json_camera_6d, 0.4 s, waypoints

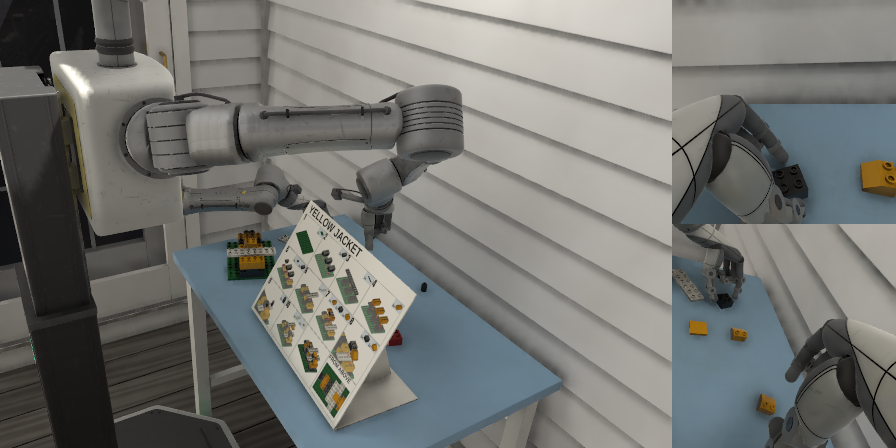R 84 45 1382, -5 89 46, 23 -43 87, 26, tips 15 22 122, 17 80 124, 7 47 80, -11 43 72. L -35 33 1682, 35 93 13, -61 33 -72, 26, tips 14 -21 134, 17 -79 135, 7 -47 80, -11 -44 71. Base. Camera 1572, 6 -89 -46
{"right": {"position": [0.084, 0.045, 1.382], "rotation": [-0.972, -0.151, 0.180, 0.229, -0.434, 0.871], "gripper": 0.026, "thumb": [0.015, 0.022, 0.122], "index": [0.017, 0.080, 0.124], "middle": [0.007, 0.047, 0.080], "ring": [-0.011, 0.043, 0.072]}, "left": {"position": [-0.035, 0.033, 1.682], "rotation": [0.712, -0.169, -0.681, -0.609, 0.333, -0.720], "gripper": 0.026, "thumb": [0.014, -0.021, 0.134], "index": [0.017, -0.079, 0.135], "middle": [0.007, -0.047, 0.080], "ring": [-0.011, -0.044, 0.071]}, "base": [0.000, 0.000, 0.000]}

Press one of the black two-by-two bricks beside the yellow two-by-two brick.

{"right": {"position": [0.084, 0.044, 1.383], "rotation": [-0.975, -0.148, 0.168, 0.216, -0.436, 0.873], "gripper": 0.025, "thumb": [0.015, 0.022, 0.122], "index": [0.017, 0.079, 0.123], "middle": [0.007, 0.047, 0.080], "ring": [-0.011, 0.043, 0.072]}, "left": {"position": [-0.036, 0.041, 1.686], "rotation": [0.713, -0.170, -0.681, -0.608, 0.334, -0.720], "gripper": 0.015, "thumb": [0.015, -0.028, 0.134], "index": [0.017, -0.071, 0.135], "middle": [0.007, -0.047, 0.080], "ring": [-0.011, -0.044, 0.071]}, "base": [0.001, -0.001, 0.000]}
